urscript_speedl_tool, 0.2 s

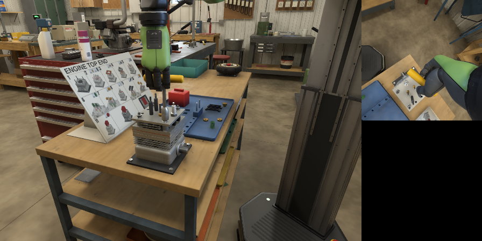R -43 149 582, 2 80 59, -1 59 -80, 18, tips 13 30 124, 22 63 125, 3 64 124, -12 64 121. Base. Camera 1240, 0 42 91, 100 1 0

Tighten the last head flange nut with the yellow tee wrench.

speedl(in_tool([0.000, 0.000, 0.000, 0.00, 0.00, 0.00]), a=5)
rq_move(204)
set_thumb([0.000, 0.000, 0.000])
set_index([0.000, 0.000, 0.000])
set_middle([0.000, 0.000, 0.000])
set_ring([0.000, 0.000, 0.000])
set_base([0.000, 0.000, 0.00])
